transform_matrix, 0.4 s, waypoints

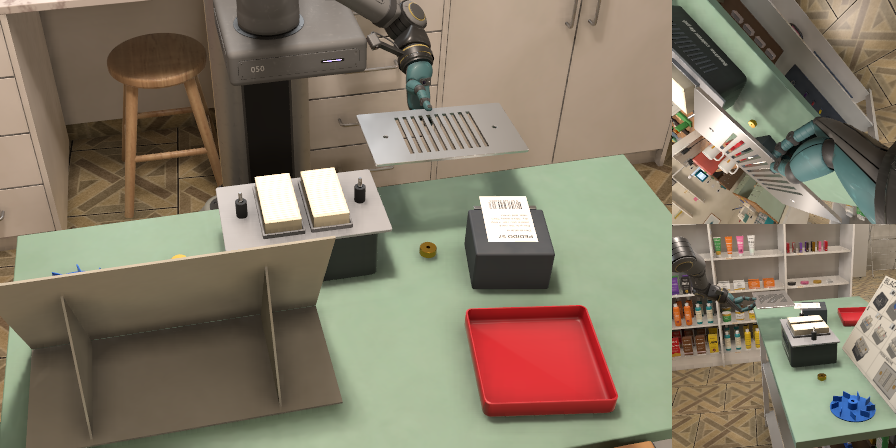R 532 205 916, 98 -2 21, 21 1 -98, 0, tips 13 33 104, 20 44 105, 5 45 105. Base. Camera 1781 -230 1748, -75 16 -64, 22 98 0
matrix: -0.015 0.212 0.977 0.532 -1.000 0.013 -0.018 0.205 -0.016 -0.977 0.212 0.916; gripper: 0.000; thumb: 0.013 0.033 0.104; index: 0.020 0.044 0.105; middle: 0.005 0.045 0.105
base: 0.000 0.000 0.000

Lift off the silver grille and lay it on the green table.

matrix: -0.008 0.218 0.976 0.521 -1.000 0.015 -0.012 0.233 -0.017 -0.976 0.218 0.824; thumb: 0.021 0.076 0.070; index: 0.013 0.020 0.091; middle: 0.003 0.023 0.090
